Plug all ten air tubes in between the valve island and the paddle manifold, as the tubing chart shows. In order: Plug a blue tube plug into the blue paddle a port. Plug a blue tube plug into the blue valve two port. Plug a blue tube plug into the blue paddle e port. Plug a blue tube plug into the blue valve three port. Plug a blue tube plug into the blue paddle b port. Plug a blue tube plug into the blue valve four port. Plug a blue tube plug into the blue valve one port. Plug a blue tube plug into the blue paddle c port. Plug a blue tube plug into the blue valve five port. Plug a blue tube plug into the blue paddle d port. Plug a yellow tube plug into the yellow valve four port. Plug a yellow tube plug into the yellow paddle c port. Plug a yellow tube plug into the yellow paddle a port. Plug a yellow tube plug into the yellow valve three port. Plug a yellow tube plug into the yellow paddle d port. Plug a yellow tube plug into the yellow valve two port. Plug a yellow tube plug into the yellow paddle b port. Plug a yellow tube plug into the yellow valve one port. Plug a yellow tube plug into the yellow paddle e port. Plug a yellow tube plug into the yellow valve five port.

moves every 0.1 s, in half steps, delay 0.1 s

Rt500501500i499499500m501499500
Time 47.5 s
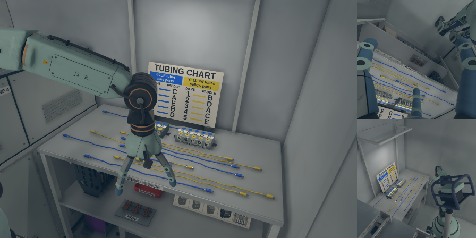C529 R484613372500600501404499527142t500418647i571541647m429541647e401526363

Rt500502500i495497501m505497501
Rt500520506i482489506m518489506
Rt500527507i482490505m518490505
Rt500527506i481490504m519489504
Rt500531501i481489502m519489502
Rt500534496i481489501m519489501
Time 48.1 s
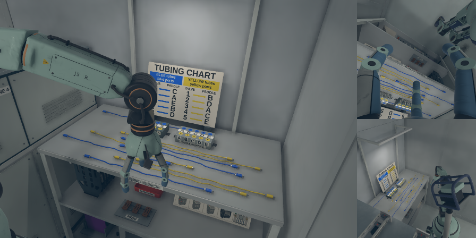C529 R484613372499600501404499527097t500446654i550529652m450529652e401526363

Rt500534492i482489499m519490499
Rt500532488i482489498m518490498
Rt500530484i484491497m516491497
Rt500527481i487492496m513492496
Rt500524478i491495496m509494496
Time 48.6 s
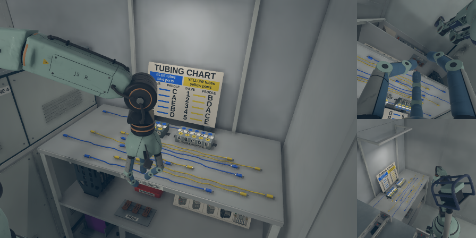C529 R484613372499600501404499527023t500498639i524514651m476514651e401526363

Rt500519481i494497497m506497497
Rt500516483
Rt500513482 B502498500
Rt500508487 B506494500
Rt500503492 B513488500
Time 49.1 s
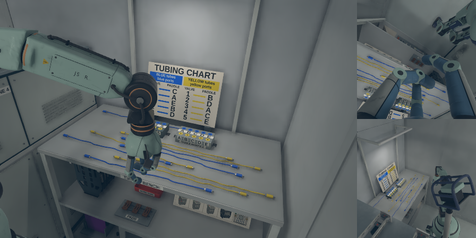C529 R484613372500600501404499527027t500526609i517510647m483510647e402526363

Rt500500496 B519482500
Rt500499496 B524476499
Rt500500496 B529472499
Rt500500496 B533469500
B534467500
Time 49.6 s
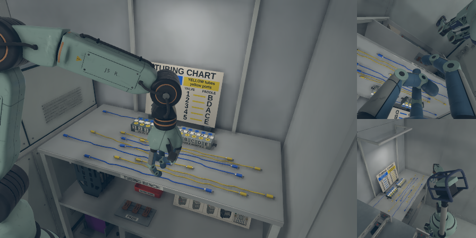C529 R502613382500600501404499527028t500527601i517510647m483510647e419526374

B536465499
B536466499
Rt500500501 B534467500
B532469500
Rt500500502 B529472499
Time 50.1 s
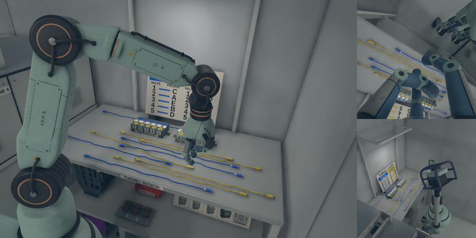C529 R523613395499600501404499527028t500528600i517510647m483510647e438526385

Rt500501502 B524477499
B519482500
Rt500501501 B513487500
B507492500
hold
